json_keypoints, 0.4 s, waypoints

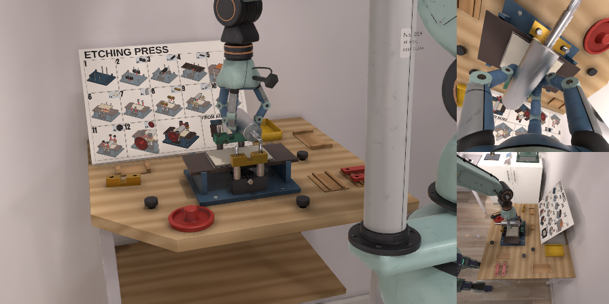R 425 239 136, 0 1 -100, 3 100 1, 25, tips 0 -35 147, 6 12 141, -6 12 141. Base. Camera -558 561 482, 89 -27 -36, -30 -95 -2
{"arm": {"points": [425.1, 238.2, 256.0, 424.0, 216.6, 135.8, 425.5, 261.3, 136.1], "thumb": [0.0, -34.7, 146.6], "index": [5.9, 11.8, 140.8], "middle": [-6.4, 11.6, 140.8]}, "base": [0.0, 0.0, 0.000]}

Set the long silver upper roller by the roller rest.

{"arm": {"points": [399.7, 162.7, 257.3, 398.7, 148.1, 137.3, 399.7, 177.7, 137.3], "thumb": [0.0, -4.2, 133.6], "index": [-9.0, -5.6, 127.5], "middle": [8.9, -5.4, 127.1]}, "base": [-0.2, -0.1, 0.000]}
